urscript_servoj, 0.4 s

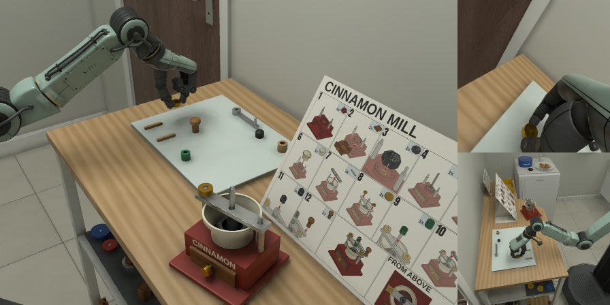R joints 17 26 95 10 -86 -15, 705 -132 69, 0 0 -100, 100 1 0, 8, tips 20 38 148, 21 78 150, 8 52 82, -14 48 72. Torso joints 588. Base. Camera 47 -1087 668, 55 63 -55, 75 -66 0
servoj([0.2948, 0.4563, 1.6617, 0.1792, -1.4946, -0.2573])
rq_move(237)
set_thumb([0.020, 0.038, 0.148])
set_index([0.021, 0.078, 0.150])
set_middle([0.008, 0.052, 0.082])
set_ring([-0.014, 0.048, 0.072])
set_torso([0.588])
set_base([0.000, 0.000, 0.0000])

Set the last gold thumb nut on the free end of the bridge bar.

servoj([0.4443, 0.4939, 1.7464, 0.2245, -1.6230, -0.2928])
rq_move(255)
set_thumb([0.020, 0.049, 0.145])
set_index([0.022, 0.066, 0.147])
set_middle([0.008, 0.052, 0.077])
set_ring([-0.014, 0.050, 0.068])
